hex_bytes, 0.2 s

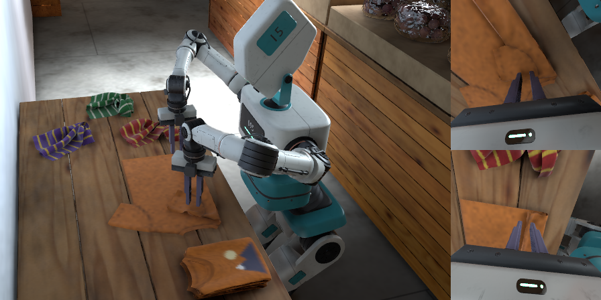R -118 1015 1603, 1 100 0, 95 -1 31, 22. L -43 1014 1303, 1 100 1, 97 -1 -24, 22. Base. Camera 1864, 3 53 85, 100 -6 0

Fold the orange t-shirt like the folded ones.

84266D7E57F87FA800CD87316417EE8138027E2CEB800800800
